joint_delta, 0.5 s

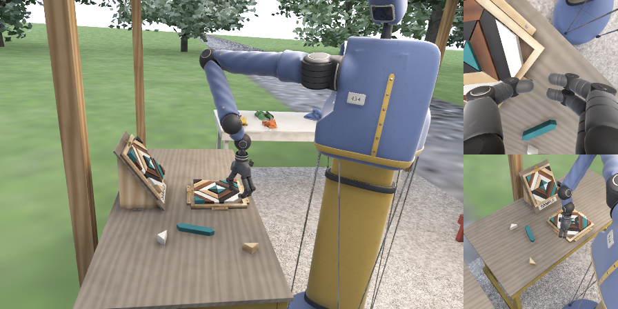R joints 74 98 -123 140 -51 -34 47, 230 -486 934, 1 1 -100, 31 95 1, 22, tips 0 -23 158, 15 21 159, -15 21 159. Torso joints 920. Base. Camera 1479 120 1659, -83 -44 -35, -49 87 6

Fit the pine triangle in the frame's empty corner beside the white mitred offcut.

R526308541489401510877502t500499501i500501501m500501501 T499 B500500500
